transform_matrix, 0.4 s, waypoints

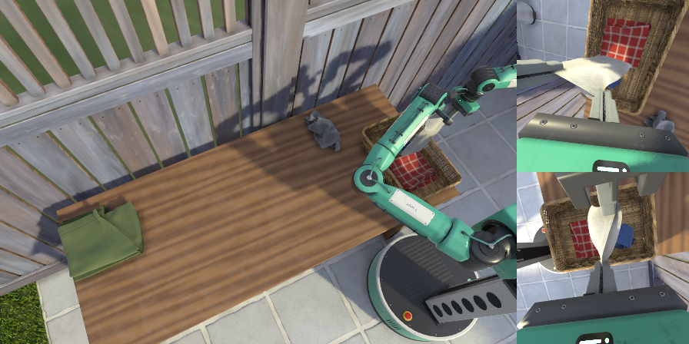R 550 -50 1117, -2 24 -97, 100 0 -2, 3. L 574 46 1118, -1 -31 -95, 0 95 -31, 2. Base. Camera 142 994 2326, 39 -19 -90, -44 -90 1
right matrix: 0.006 1.000 -0.016 0.550 0.971 -0.002 0.240 -0.050 0.240 -0.017 -0.971 1.117; gripper: 0.003
left matrix: -1.000 0.002 -0.008 0.574 0.004 0.951 -0.309 0.046 0.007 -0.309 -0.951 1.118; gripper: 0.002
base: 0.000 0.000 0.000

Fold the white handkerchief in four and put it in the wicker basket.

right matrix: 0.014 1.000 -0.014 0.568 0.971 -0.011 0.238 -0.049 0.238 -0.017 -0.971 1.084; gripper: 0.005
left matrix: -1.000 0.004 -0.008 0.592 0.007 0.938 -0.346 0.046 0.006 -0.346 -0.938 1.084
base: 0.000 0.001 0.000
